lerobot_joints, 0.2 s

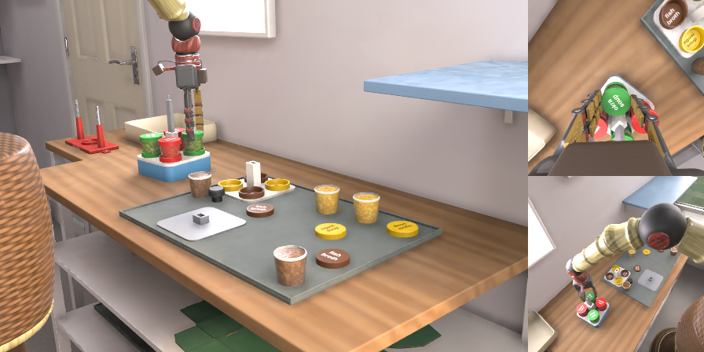R joints -17 39 25 70 0 46 61, 694 199 914, 0 0 -100, -69 -72 0, 57. Torso joints 283. Base. Camera -173 -1149 1259, 61 74 -29, 76 -64 -4
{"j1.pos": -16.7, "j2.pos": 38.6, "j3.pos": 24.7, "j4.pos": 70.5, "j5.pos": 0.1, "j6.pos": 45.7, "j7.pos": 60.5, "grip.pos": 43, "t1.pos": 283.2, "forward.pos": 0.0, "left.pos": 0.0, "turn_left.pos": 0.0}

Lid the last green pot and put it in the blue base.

{"j1.pos": -16.7, "j2.pos": 39.0, "j3.pos": 24.8, "j4.pos": 70.3, "j5.pos": 0.1, "j6.pos": 45.2, "j7.pos": 60.6, "grip.pos": 37, "t1.pos": 283.2, "forward.pos": 0.0, "left.pos": 0.1, "turn_left.pos": 0.0}
